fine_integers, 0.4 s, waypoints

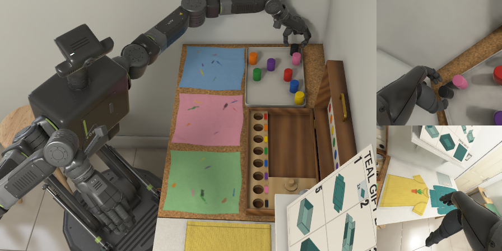R 476 -255 362, 0 0 -100, 100 0 0, 96, tips 15 -12 123, 21 106 124, 4 106 125, -13 107 122, -28 104 102. L 351 834 62, 0 0 -100, -81 -59 0, 50, tips 15 -15 125, 24 -79 125, 6 -80 125, -10 -40 66, -21 -39 60. Base. Camera 1087 -566 1433, -46 45 -77, 77 64 -8
47585,-25548,36193,-22202,-22203,29,9600,1493,-1202,12307,2112,10563,12425,394,10631,12533,-1255,10666,12163,-2814,10435,10223,35130,83363,6184,-28026,14184,-29,4967,1466,-1453,12455,2403,-7881,12523,647,-7959,12542,-1005,-4027,6645,-2124,-3868,5990,0,0,0

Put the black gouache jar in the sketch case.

47629,-25545,36175,-22201,-22191,17,9600,1492,-1200,12307,2113,10562,12425,393,10631,12533,-1256,10666,12164,-2815,10434,10224,35107,83306,4646,-28027,14201,112,4969,1475,-1430,12455,2400,-7887,12520,644,-7964,12538,-1010,-4041,6575,-2092,-3862,5993,-1,-9,-4
